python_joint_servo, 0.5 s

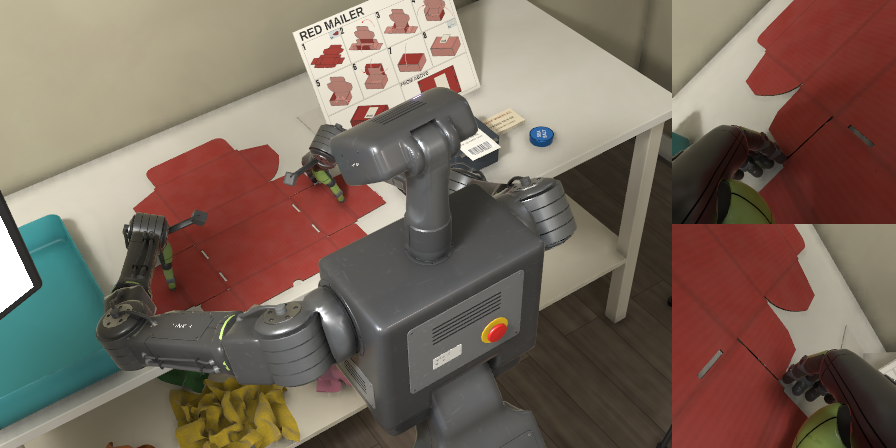R joints 53 11 -44 60 14 -73 24, 654 -162 19, -6 -26 -96, 100 5 -7, 82, tips 15 0 124, 21 99 125, 4 94 126, -12 95 122, -28 96 107. L joints 66 37 -77 67 57 -51 30, 638 243 17, -6 0 -100, -99 11 6, 83, tips 15 1 124, 20 -94 125, 3 -99 125, -12 -95 122, -28 -95 106. Torso joints 417. Base. Camera -731 514 1391, 64 -32 -69, -52 -85 -9
right.servo_j([0.925, 0.198, -0.777, 1.047, 0.243, -1.278, 0.420])
right.gripper.move(0.082)
right.move_thumb(0.015, 0.000, 0.124)
right.move_index(0.021, 0.099, 0.125)
right.move_middle(0.004, 0.094, 0.126)
right.move_ring(-0.012, 0.095, 0.122)
right.move_little(-0.028, 0.096, 0.107)
left.servo_j([1.151, 0.641, -1.339, 1.173, 0.991, -0.887, 0.521])
left.gripper.move(0.083)
left.move_thumb(0.015, 0.001, 0.124)
left.move_index(0.020, -0.094, 0.125)
left.move_middle(0.003, -0.099, 0.125)
left.move_ring(-0.012, -0.095, 0.122)
left.move_little(-0.028, -0.095, 0.106)
torso.move(0.417)
base.move(0.000, 0.000, 0.000)

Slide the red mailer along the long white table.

right.servo_j([0.767, 0.338, -0.754, 1.398, 0.232, -1.439, 0.494])
right.gripper.move(0.077)
right.move_index(0.022, 0.089, 0.125)
left.servo_j([1.103, 0.729, -1.349, 1.424, 0.905, -0.947, 0.653])
left.gripper.move(0.079)
left.move_index(0.022, -0.095, 0.125)
left.move_middle(0.005, -0.091, 0.125)
left.move_ring(-0.012, -0.096, 0.122)
left.move_little(-0.028, -0.096, 0.107)
